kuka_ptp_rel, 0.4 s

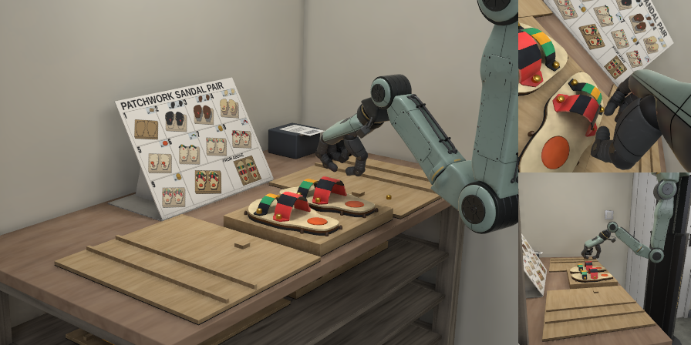R joints 54 -3 130 1 -85 -21, 352 -360 104, -9 -22 -97, 80 -59 6, 11, tips 22 35 128, 24 78 130, 8 53 89, -13 48 79. Torso joints 684. Base. Camera 491 1506 673, 3 -96 -29, -100 -3 1

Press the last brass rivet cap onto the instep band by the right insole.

PTP_REL {A1 17.53, A2 3.20, A3 -5.93, A4 15.69, A5 -2.66, A6 -10.70}
GRIP(11.0)
